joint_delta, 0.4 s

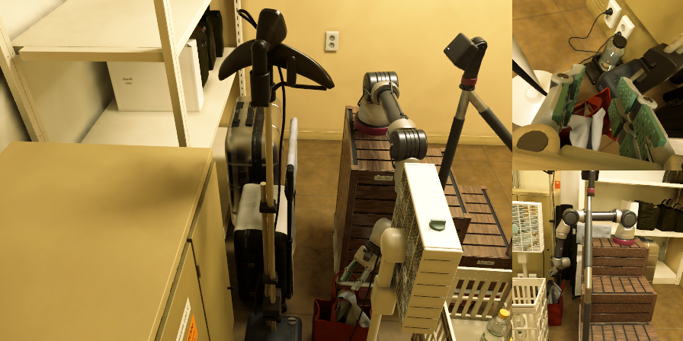R joints -97 85 85 61 -41 165, 363 518 505, 52 51 -69, 73 -68 4, 42. Camera 553 1667 1955, 11 -78 -62, -99 -11 -4

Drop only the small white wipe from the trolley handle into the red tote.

R502381603516509484549
